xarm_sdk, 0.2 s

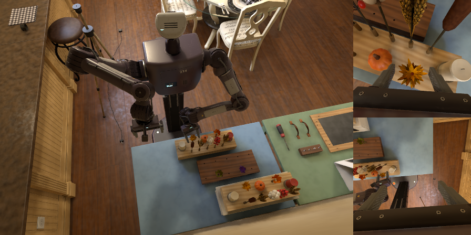R 403 -186 576, 0 0 -100, 0 -100 0, 110. L 302 69 115, 55 15 -82, 26 -97 0, 72. Base. Camera 816 -113 1486, -45 7 -89, 19 98 -3
right.set_servo_cartesian([403.0, -186.2, 575.8, 180.0, 0.2, 0.0])
right.set_gripper_position(850)
left.set_servo_cartesian([301.9, 69.2, 114.8, -179.8, -35.0, 14.7])
left.set_gripper_position(560)
base.move(0.0, 0.0, 0.0)

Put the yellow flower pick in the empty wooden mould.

right.set_servo_cartesian([403.2, -186.4, 575.8, 180.0, 0.1, 0.0])
left.set_servo_cartesian([294.3, 66.3, 126.3, -179.9, -34.9, 14.7])
